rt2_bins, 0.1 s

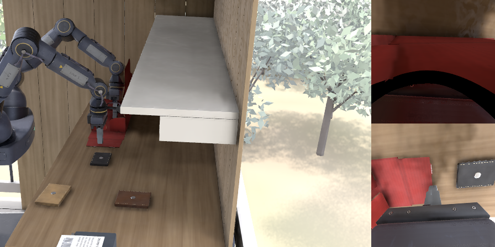R 489 -228 31, 2 0 -100, -14 -99 0, 0. L 543 82 16, -5 -37 -93, -16 -91 38, 0. Base. Camera 583 -1995 836, 13 92 -38, 99 -12 5

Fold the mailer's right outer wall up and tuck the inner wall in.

0 128 127 125 128 128 128 255 128 128 128 128 128 128 254 128 128 128
